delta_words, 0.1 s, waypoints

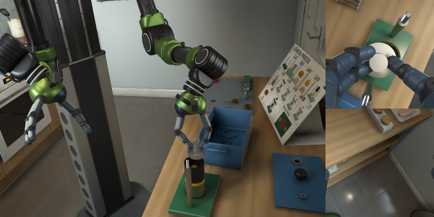R -288 374 621, 29 71 -64, -68 -32 -66, 126, tips 0 -75 146, 12 74 147, -12 74 147. L 48 506 717, 5 91 -41, -100 4 -2, 14, tips 0 16 145, 12 -14 146, -12 -15 147. Base. Camera 707, -4 47 88, 100 9 0

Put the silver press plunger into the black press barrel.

R right 1 tipaway 0i500500500m500500500 L left 9 down 10 near 4 cw 5 close 14t500493497i500505498m500508497 B500500499
